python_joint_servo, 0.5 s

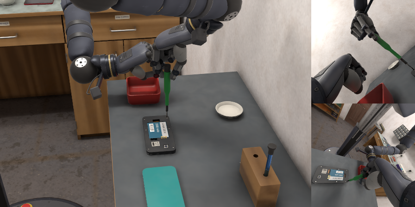R joints 71 13 -97 57 118 -87 -125, 480 -37 1017, -2 12 -99, -96 29 5, 0, tips 14 38 124, 17 62 125, 7 45 62, -10 43 56, -22 42 51. L joints 19 19 -85 80 -77 -87 107, 474 78 961, 84 22 -49, -51 4 -86, 0, tips 21 -44 81, 17 -48 124, 6 -44 74, -10 -40 66, -23 -38 60. Torso joints 920. Base. Camera 509 -868 1489, -6 83 -56, 100 7 -1
right.servo_j([1.235, 0.222, -1.689, 1.002, 2.055, -1.511, -2.188])
right.gripper.move(0.000)
right.move_thumb(0.014, 0.038, 0.124)
right.move_index(0.017, 0.062, 0.125)
right.move_middle(0.007, 0.045, 0.062)
right.move_ring(-0.010, 0.043, 0.056)
right.move_little(-0.022, 0.042, 0.051)
left.servo_j([0.326, 0.334, -1.475, 1.399, -1.338, -1.512, 1.874])
left.gripper.move(0.000)
left.move_thumb(0.021, -0.044, 0.081)
left.move_index(0.017, -0.048, 0.124)
left.move_middle(0.006, -0.044, 0.074)
left.move_ring(-0.010, -0.040, 0.066)
left.move_little(-0.023, -0.038, 0.060)
torso.move(0.920)
base.move(0.000, 0.000, 0.000)

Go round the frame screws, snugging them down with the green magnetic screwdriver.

right.servo_j([1.252, 0.141, -1.739, 0.912, 2.037, -1.608, -2.357])
right.move_thumb(0.018, 0.060, 0.115)
right.move_index(0.019, 0.042, 0.117)
right.move_ring(-0.011, 0.042, 0.056)
left.servo_j([0.327, 0.332, -1.475, 1.396, -1.337, -1.512, 1.873])
left.move_index(0.017, -0.048, 0.125)
left.move_middle(0.006, -0.044, 0.075)
